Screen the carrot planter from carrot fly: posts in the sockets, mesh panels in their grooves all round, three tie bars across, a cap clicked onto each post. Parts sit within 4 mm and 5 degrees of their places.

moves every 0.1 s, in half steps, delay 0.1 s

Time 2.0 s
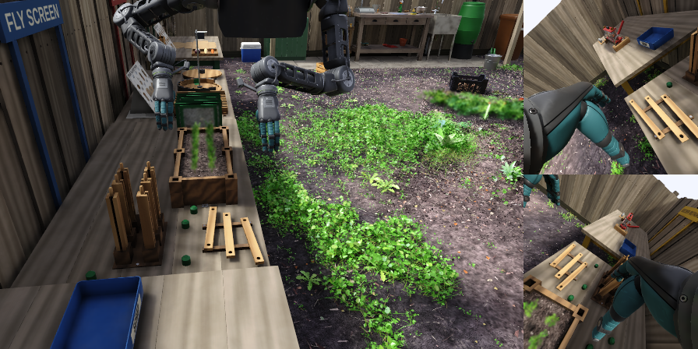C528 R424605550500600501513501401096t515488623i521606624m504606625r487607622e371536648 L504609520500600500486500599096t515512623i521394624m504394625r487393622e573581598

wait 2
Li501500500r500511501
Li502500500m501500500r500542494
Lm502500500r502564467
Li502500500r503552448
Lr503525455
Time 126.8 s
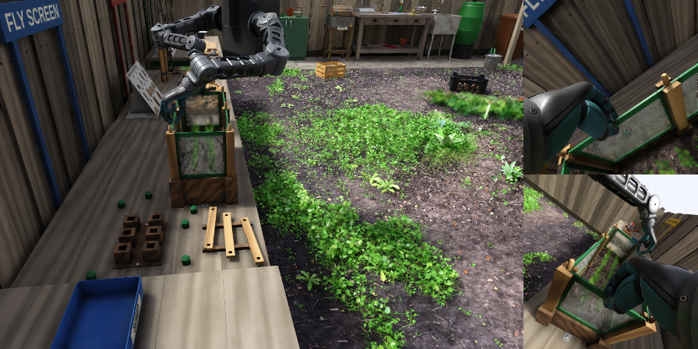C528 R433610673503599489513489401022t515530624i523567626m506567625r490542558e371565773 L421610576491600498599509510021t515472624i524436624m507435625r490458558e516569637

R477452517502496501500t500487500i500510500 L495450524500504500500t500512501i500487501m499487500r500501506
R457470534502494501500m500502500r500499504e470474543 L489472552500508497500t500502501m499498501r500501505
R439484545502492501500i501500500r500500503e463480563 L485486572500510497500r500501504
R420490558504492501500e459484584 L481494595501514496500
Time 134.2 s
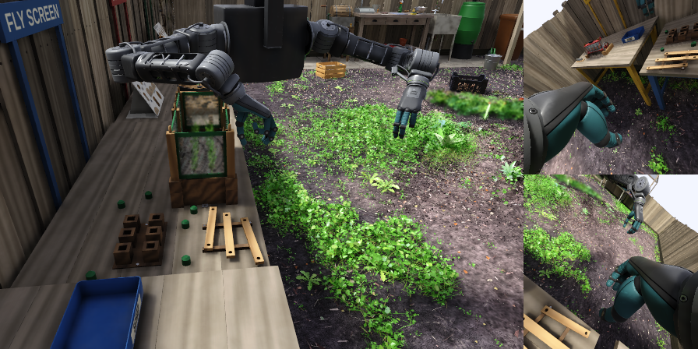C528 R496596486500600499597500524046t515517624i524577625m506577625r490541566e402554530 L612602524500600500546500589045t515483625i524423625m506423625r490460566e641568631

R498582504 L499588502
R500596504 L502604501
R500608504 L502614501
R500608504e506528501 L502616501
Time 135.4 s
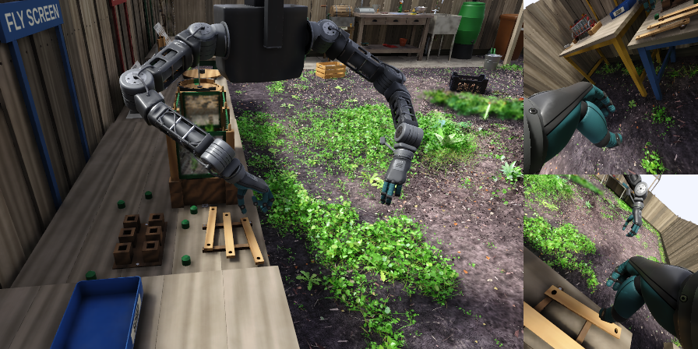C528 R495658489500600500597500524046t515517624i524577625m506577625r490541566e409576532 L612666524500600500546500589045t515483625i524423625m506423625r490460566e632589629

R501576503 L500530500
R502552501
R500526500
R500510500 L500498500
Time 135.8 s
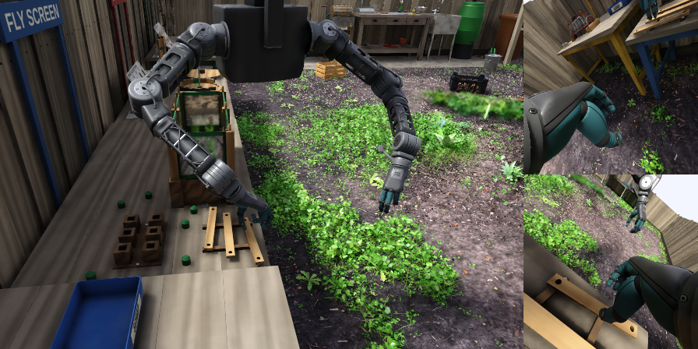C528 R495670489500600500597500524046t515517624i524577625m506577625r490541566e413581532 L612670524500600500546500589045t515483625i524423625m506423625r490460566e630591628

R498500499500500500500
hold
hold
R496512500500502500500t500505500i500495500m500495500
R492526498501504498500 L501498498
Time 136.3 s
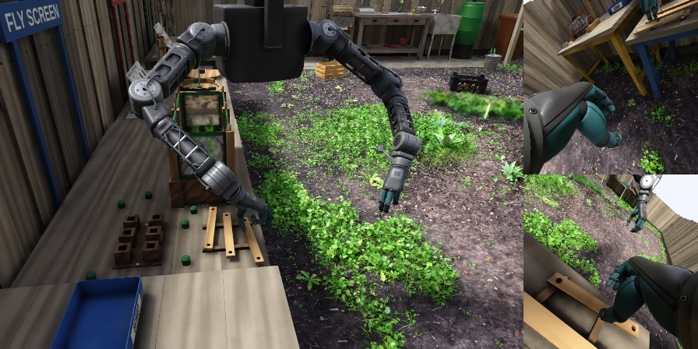C528 R494670489500600500597500524044t515517624i524576625m506576625r490541566e413581532 L612670524500600500546500589045t515483625i524423625m506423625r490460566e631591628

R491540500t500505500i500495500m500495500
R496544500t500504500i500495500m500495500
R500540500t500504500i500495500m500495500
R500530500t500504500i500495500m500495500
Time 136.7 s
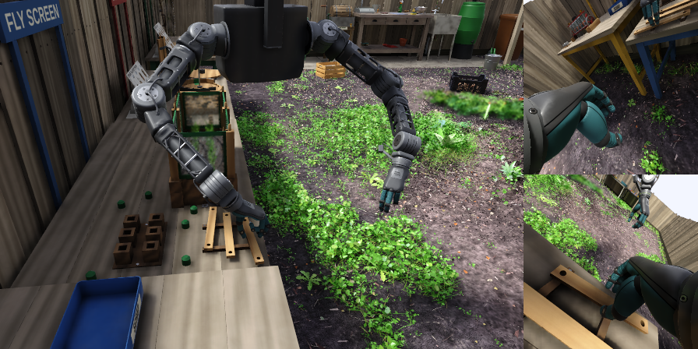C528 R493679489500600500597499522031t515523624i524569625m506569625r490541566e415585533 L612669524500600500546500589045t515483625i524423625m506423625r490460566e631591628

R500518500t500504500i500495500m500495500 L500500500498500499500
Rt500504500i500495500m500495500
Rt500504500i500495500m500495500
Rt499500500i500499500m500498500
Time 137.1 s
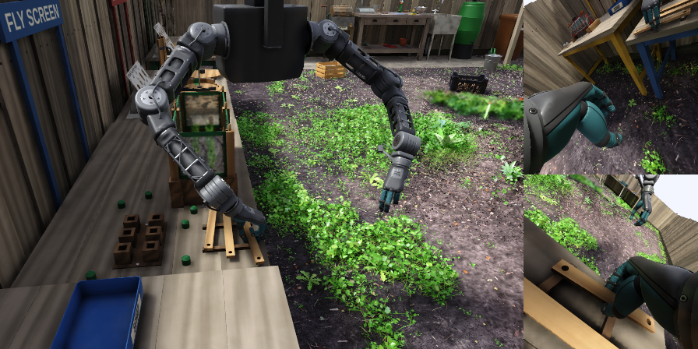C528 R493681489500600500597499522024t515526625i524564626m506564626r490541566e416587533 L612669524500600499546500589045t515483625i524423625m506423625r490460566e631591628

Rt500511497i499495498m500496498r500500499
Rt502522493i498491497m500492496r500500497
Rt503530489i498487495m500488494
Rt503528490r500500497
Ri498486495m499486494r500500497
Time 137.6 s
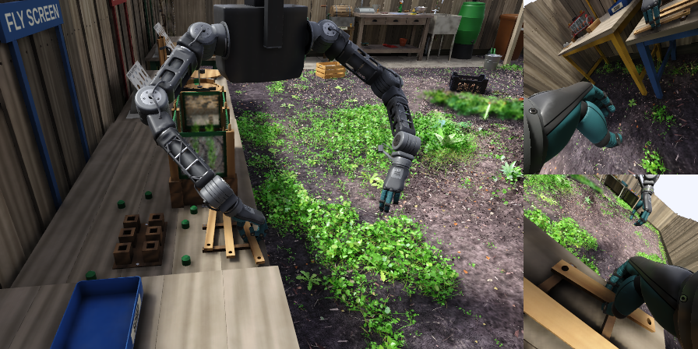C528 R493681489500600500597500522021t515528624i524564625m507564625r490541563e416587533 L612669524500600499546500589045t515483625i524423625m506423625r490460566e631591628

R500494500
R500474500r500500497
R502450501500502500500e477468493
R512432508500506500500m500487495r500501497
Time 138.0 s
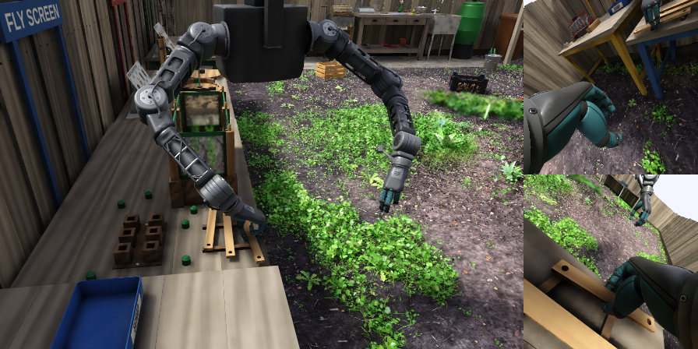C528 R493678489500600500598500522020t515528624i524563625m506563625r490541560e414584533 L612669524500600499546500589045t515483625i524423625m506423625r490460566e631591628

R526428519500510500500
R543424535502514501500
R556422545502518501500m499487494r500501498
R563416549500520500500
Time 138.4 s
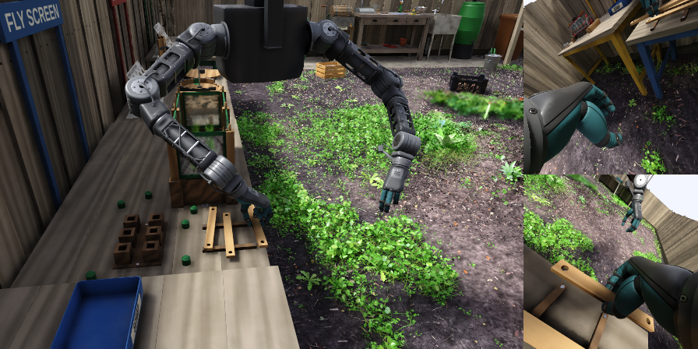C528 R499663493500600500599500514020t515528624i524563625m507564625r490542557e409576532 L612669524500600499546500589045t515483625i524423625m506423625r490460566e631591628

R567414551500522500500
R567414549500524500500e503462484
R567416549502524501500e511464481
R567414549501524498500
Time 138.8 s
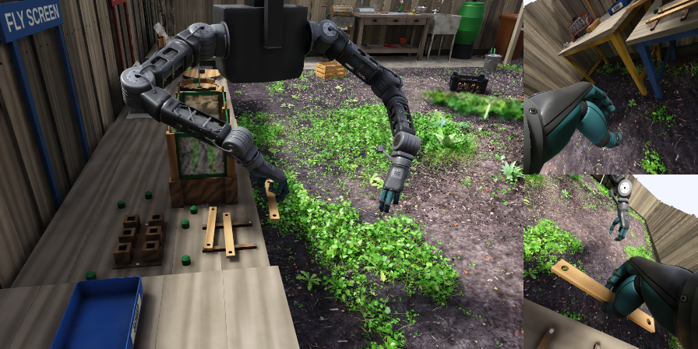C528 R513646503500600500600500499020t515528624i524563625m506563625r490542556e409569529 L612669524500600499546500589045t515483625i524423625m506423625r490460566e631591628

R567414551501524498500
R567414551501524498500
R567414549502524501500
R567414549502522501500
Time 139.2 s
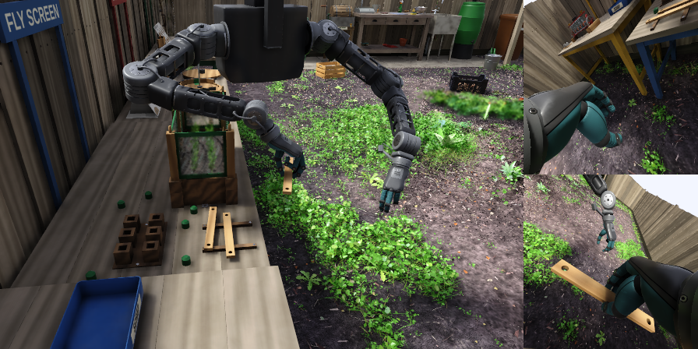C528 R526629513501600500599499484020t515528624i524563625m506563625r490542556e415566525 L612669524500600499546500589045t515483625i524423625m506423625r490460566e631591628

R567414549500522500500
R567416551500524500500e570478472
R567416551500524500500
R566416548500522500500
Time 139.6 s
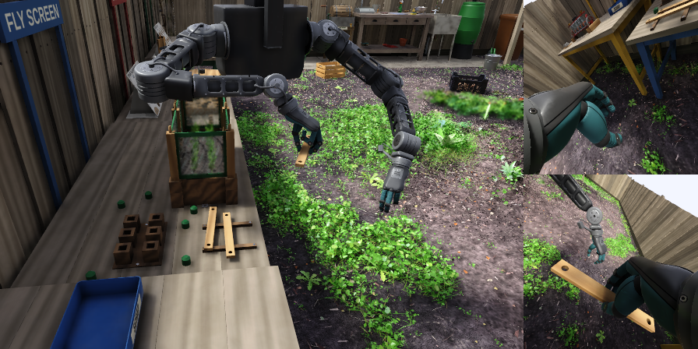C528 R540612523500600500595500468020t515528624i524563625m506563625r490542556e429562520 L612669524500600499546500589045t515483625i524423625m506423625r490460566e631591628

R563420544500520500500
R549438535500516500500
R534456526500512500500
R516478512
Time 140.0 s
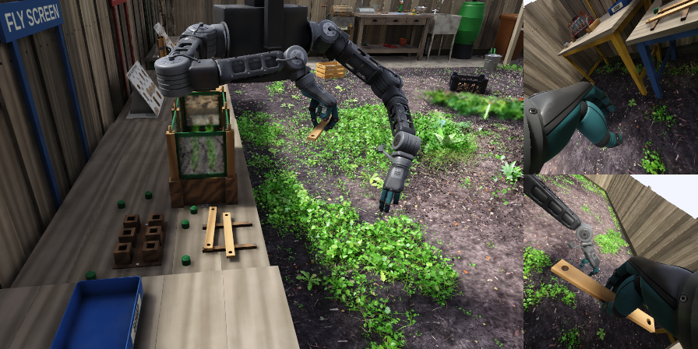C528 R552598531500600500590500456020t515528624i524563625m506563625r490542556e443558517 L612669524500600499546500589045t515483625i524423625m506423625r490460566e631591628

R506492505
Rt504528490i498487496r500501500
hold
R500500500
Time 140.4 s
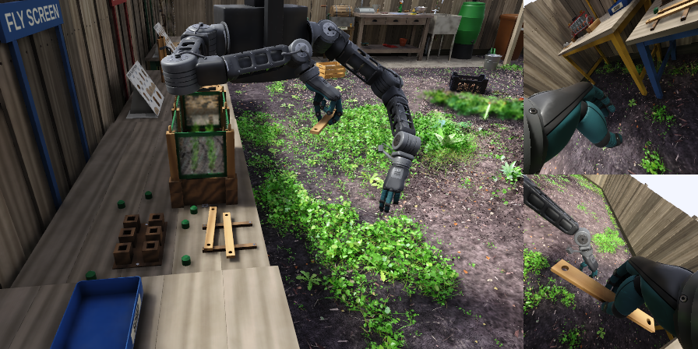C528 R553596532500600500589500455020t515528624i524563625m506563625r490543556e444557517 L612669524500600499546500589045t515483625i524423625m506423625r490460566e631591628

B500501498
R500500500500502500500 B499501491
B497500481
B496500469
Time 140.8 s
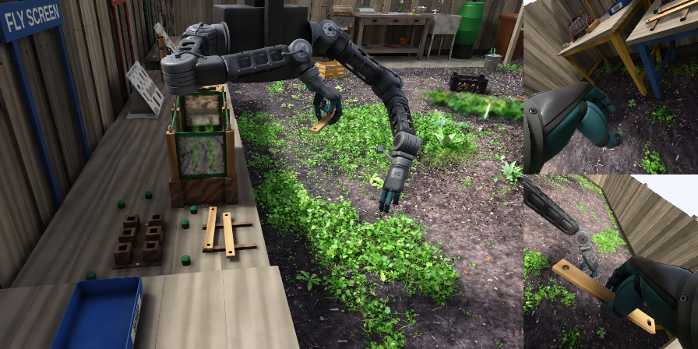C528 R552596531500600500588500453020t516528624i524564625m506563625r490543556e442557518 L611669523500600499547500588045t515483625i524423625m506423625r490460566e631591626

B495502459
B494502449
B493501441
B491501432
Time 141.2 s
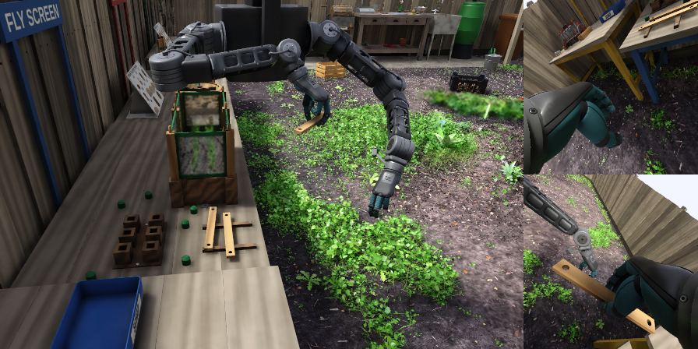C528 R540596528500600500582500443020t516528624i524564625m506563625r490543556e427557530 L598669513500600499557500582045t515483625i524423625m506423625r490460566e629591611

B490501426
B489500421
B489500417
B489499414
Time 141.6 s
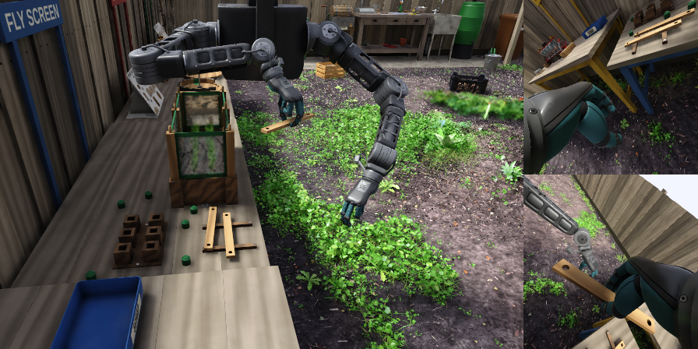C528 R517596527500600500568500427020t516528624i524564625m506563625r490543556e406557552 L570669499500600499573500568045t515483625i524423625m506423625r490460566e621591589

B488498412
B488498412
B489498414
L502500502 B490497417
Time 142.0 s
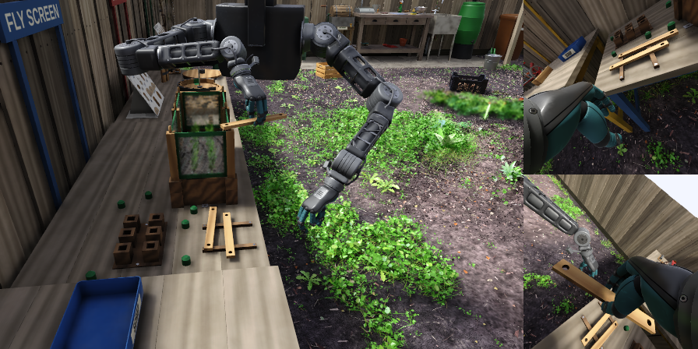C528 R489596531500600500549500413020t516528624i524564625m506563625r490543556e388557582 L534669492500600500588500548045t515483625i524423625m506423625r490460566e605591566

B490496422
B491495427
B492495434
B494497441
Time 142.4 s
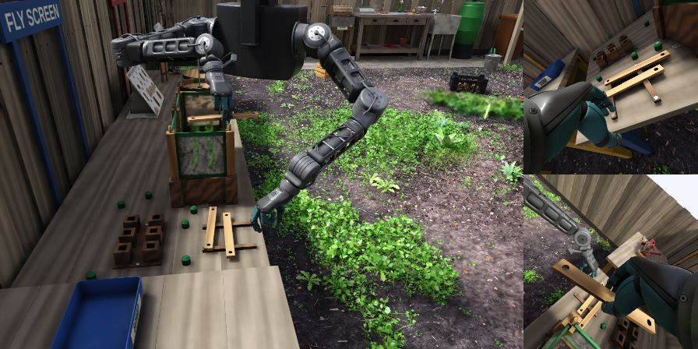C528 R465596540500600500529500404020t516528624i524564625m506563625r490543556e378557611 L501669492500600500596500529045t515483625i524423625m506423625r490460566e586591550

B495497450
B496497460
B497498470
B498499481
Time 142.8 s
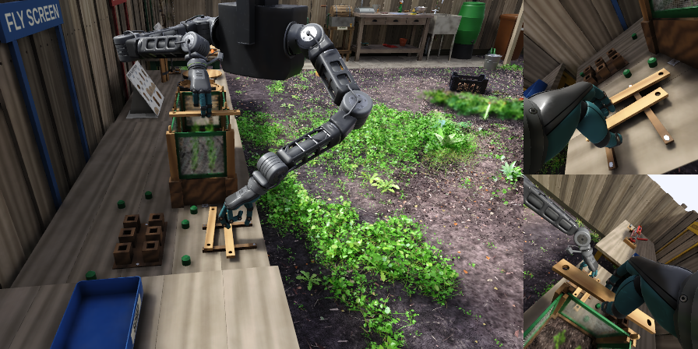C528 R451596548500600500516500401020t516528624i524564625m506563625r490543556e375557628 L480669496500600499599500516045t515483625i524423625m506423625r490460566e574591542

Rt502527490
hold
hold
hold
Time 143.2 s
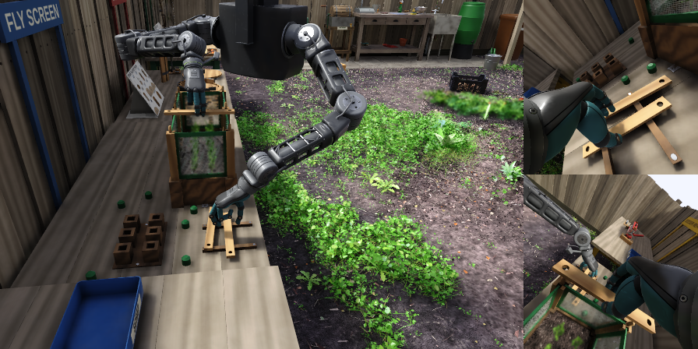C528 R449596549500600500514500401020t516528624i524564625m506563625r490543556e374557629 L477669496500600499599500513045t515483625i524423625m506423625r490460566e573591541

hold
hold
R498520496499500498500 L498512501t500494500i500505500m500505500
R498538492 L496526502
R496548493501502497500 L495540503502500499500i500505500m500505500
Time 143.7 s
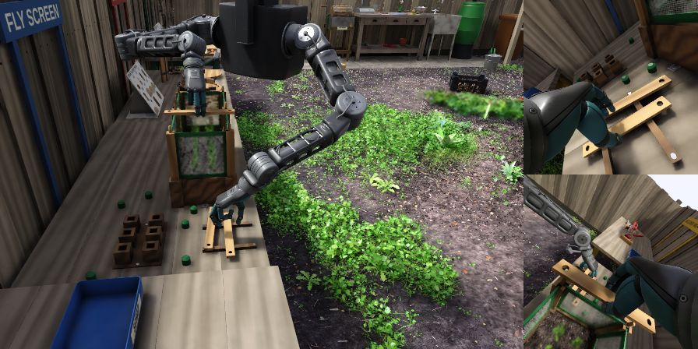C528 R449598549501600500514500401020t516528624i524564625m506563625r490543556e374559630 L477671496500600499599500513040t515481625i524426625m506426625r490460566e572592542

R497540495499502498500 L496544502t500495500i500505500m500505500
R498536496499500498500 L499540498t500495500i500505500m500505500
R500530500 L500532500t500495500i500505500m500505500
R500530500 L500518500t500495500i500505500m500505500
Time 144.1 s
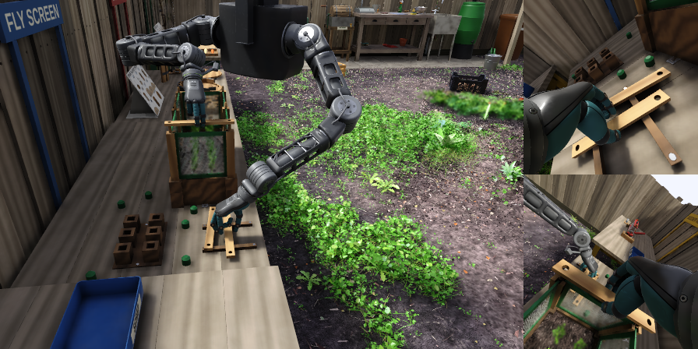C528 R449606548502600500513499401020t516528624i524564625m506563625r490543556e375564631 L476679497500600500599500513027t515474625i524432625m506432625r490460566e568595543

R500532500 Lt500495500i500505500m500505500
R500522500 Lt500499500i500501500m500502500
R500510500 Lt501489497i499504499m500504498r500500499
Lt502478493i498509497m500509496r500500497
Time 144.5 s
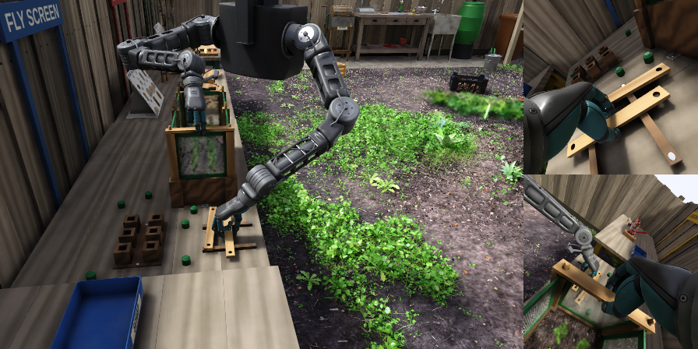C528 R449611548502600500513499401020t516528624i524564625m506563625r490543556e375566631 L476680497500600500599500513023t515473625i524435626m506435626r490460566e568596543

Lt503470488i498514495m500513494
Lt503472489i498514495r500500497
L500496500t503472489i498515495m499515494r500500497
L500488500
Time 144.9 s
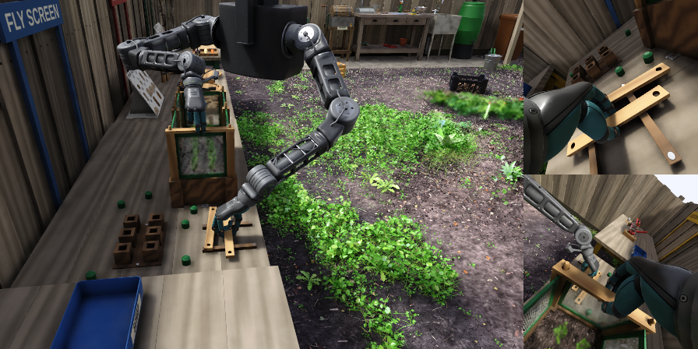C528 R449612548502600500513499401020t516528624i524564625m506563625r490543556e375566631 L476680497500600500599500513020t515470624i524435625m507435625r490460562e568596543

L500478500r500500497
L500474500
L500476500r500499497
hold
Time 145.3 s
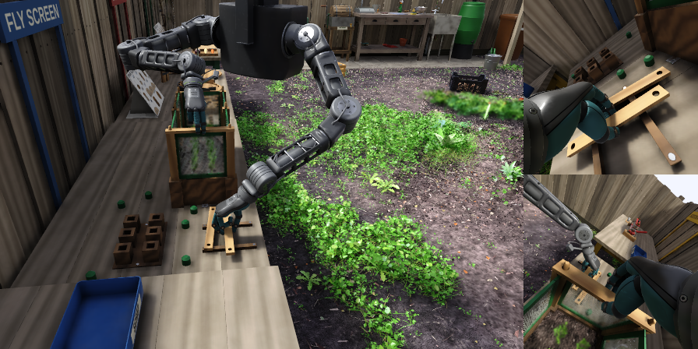C528 R449611548502600500513499401020t516528624i524564625m506563625r490543556e375566631 L476676497500600500599500513020t515470624i524435625m506435625r490460559e570594543

hold
L500500500r500499498
hold
hold
hold
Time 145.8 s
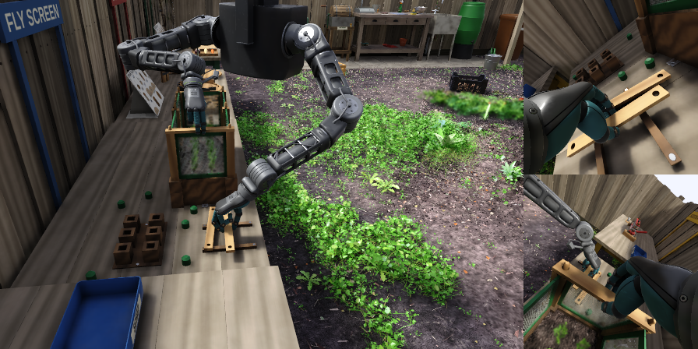C528 R449611548502600500513499401020t516528624i524564625m506563625r490543556e375566631 L476675497500600500599500513020t515470624i524435625m506435625r490458556e570594542

hold
hold
L499500498
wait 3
Rt501521493i499490497m499490496 L502474499500506500500
R500498500t500507498i500496499m500496499 L502444499500512500500
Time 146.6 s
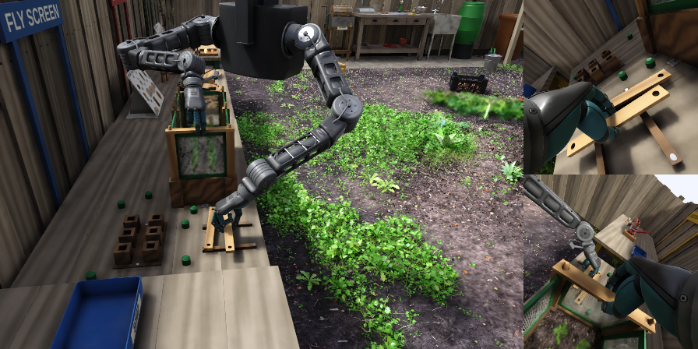C528 R449611548502600500513499401020t516528624i524564625m506563625r490543556e375566631 L476675497500600500599500513020t515470624i524435625m506435625r490458556e571593542

R502496499t500499500i500501500m500501500 L501410497500518500500
R502492499t500497500i500503500m500503500 L500396500500522500500
R500474500t500496500i500505500m500505500 L500386500500526500500e516454480
R498456501t500489500i500513500m500513500r500498504 L500384500500526500500
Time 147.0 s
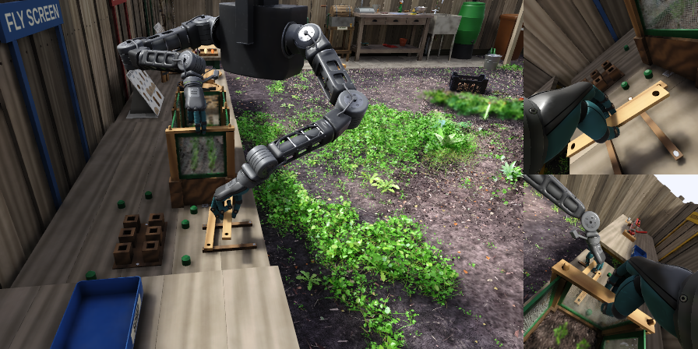C528 R449610548502600500513499401026t516525624i524566625m506566625r490543556e375565631 L476657496500600500600500500020t515470624i524435625m506435625r490458556e574586539

R486450499t500491500i499510500m500510500r500499505 L500382500500526500500
R473460497t500494500r500499505 L498382501502526499500
R451480495t500499500r500499505e483480523 L500384500502526499500
R434498493r500499505 L500384500500526500500
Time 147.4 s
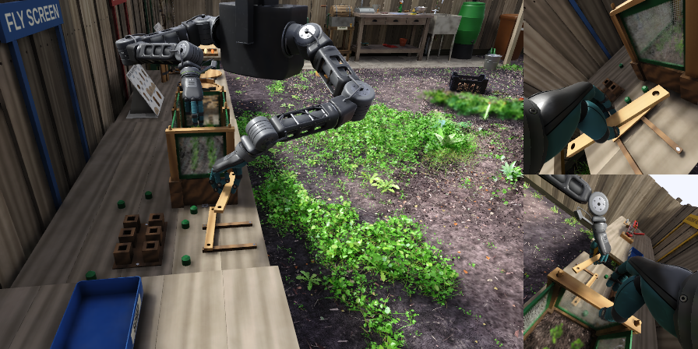C528 R445602548502600499513499401045t515517624i523576625m506576625r490542561e373561633 L476634497500600500598500482020t515470624i524435625m506435625r490458556e575578535

R410510490r500499504 L498384505500528500500
R396514489 L495386516500530500500e484462479
R388516486 L487398539502532499500
R387516485501500502500 L480414563502532499500
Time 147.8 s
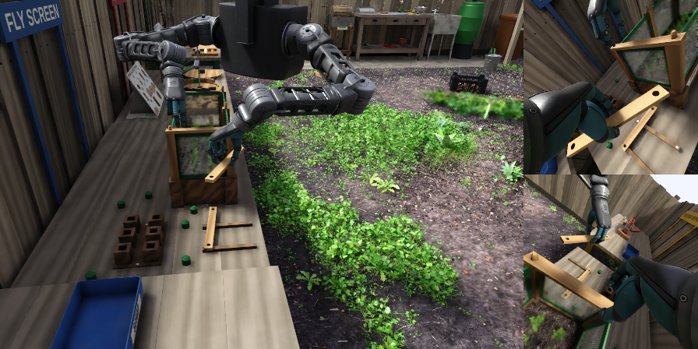C528 R427603546502600499513499401045t515517624i523577625m506576625r490541566e367560644 L476611499500600499593500463020t515470624i524435625m506435625r490458556e573572532

R388516486 L473442588502532499500
R388516486 L470464603500530500500
R388516486e490494531 L468482609500528500500
R388518486 L467488611500526500500
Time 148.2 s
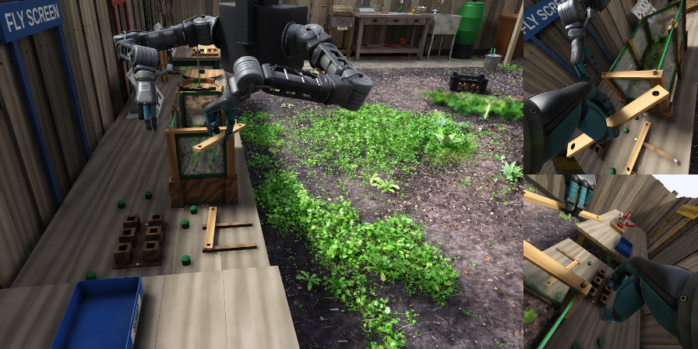C528 R404607543501600500513500401045t515517624i523577625m506576625r490541566e365560651 L470600516500600499583500444020t515470624i524435625m506435625r490458556e569571531

R389522485 L466490612502526499500
R395532487 L466490612502526499500
R408552486 L467492611502526499500
R424574489 L467492611501526502500e455504493
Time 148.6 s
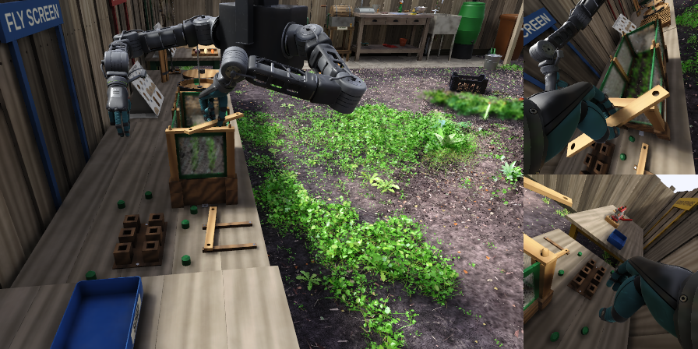C528 R383612541501600500513500401045t515517624i523577625m506576625r490541566e365562653 L464598539500600500571499430020t515470624i524435625m506435625r490458556e562574529

R451598493 L467490611501526502500e444506494
R475608496 L467488611500526500500e438508495
R492614498 L467490611502526499500e428512498
R497614499 L467490611502526499500e425510500
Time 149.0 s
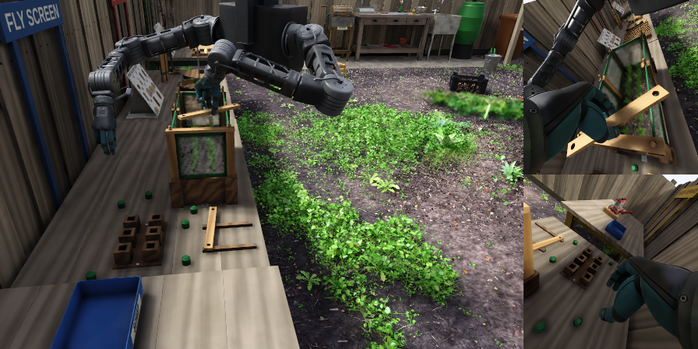C528 R373631540501600500513500401045t515517624i523577625m506576625r490541566e367570651 L457596561500600499558499418020t515470624i524435625m506435625r490458556e550575528

R502616499 L466492610500526500500e418508504
R502612499 L466490610501526502500e414506509
R502610499501500502500 L466490610501524502500
R500604500 L468490604501524502500
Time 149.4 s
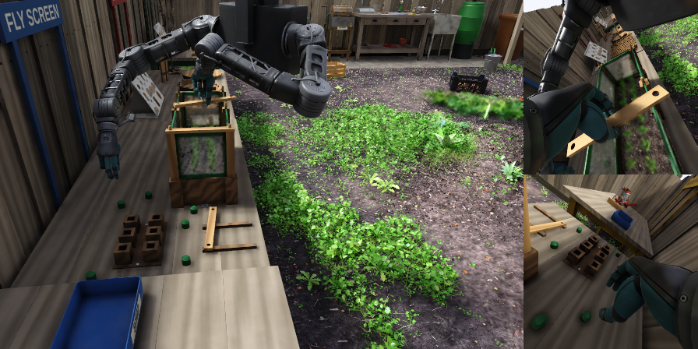C528 R373654540501600500513500401045t515517624i523577625m506576625r490541566e372579647 L450594583500600500542500409020t515470624i524435625m506435625r490458556e533576530

R501582497 L470494596500522500500
R499558498498500501500 L475502587500522500500
R499528498 L477516579500524500500
R498512501 L479530571500524500500
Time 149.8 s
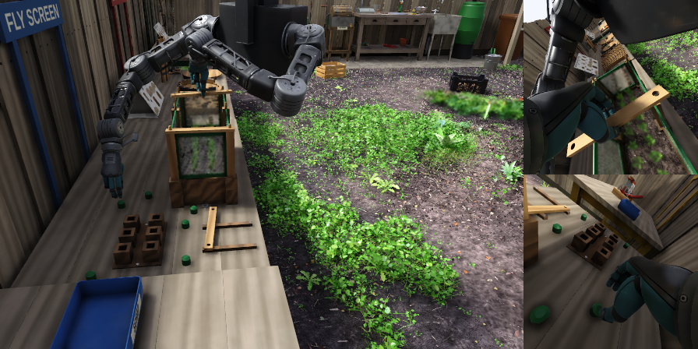C528 R373669540500600500513500401045t515517624i523577625m506576625r490541566e376585644 L445593602500600499527499404020t515470624i524435625m506435625r490458556e517577535

L486540549502520499500
L491540525501516502500
L498528508
hold
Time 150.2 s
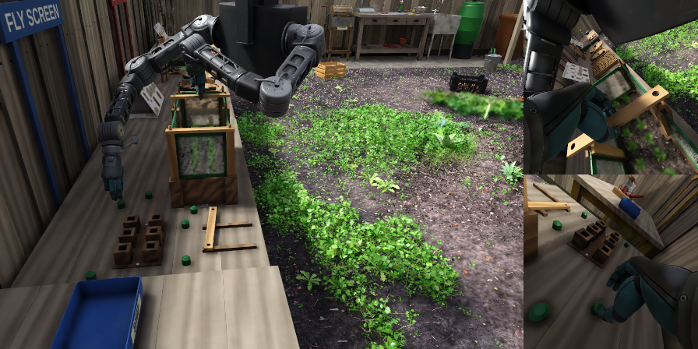C528 R373670540500600500513500401045t515517624i523577625m506576625r490541566e376585644 L442601611500600500514500401020t515470624i524435625m506435625r490458556e512580539

hold
hold
hold
hold
L498512496502500499500
